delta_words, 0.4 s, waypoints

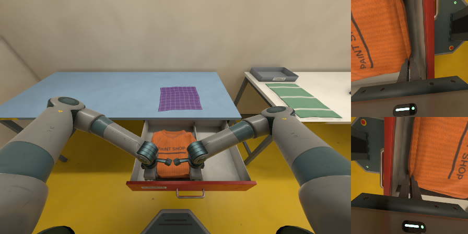R 88 692 235, 0 100 1, 0 -1 100, 5. L -113 692 232, 0 100 0, 0 0 -100, 5. Base. Head 0 45. Camera 1424, 0 71 71, 100 0 0

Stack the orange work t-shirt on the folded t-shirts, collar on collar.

R right 1 down 1 near 1 tipaway 0 open 21 L down 1 ccw 1 open 21 B500500500
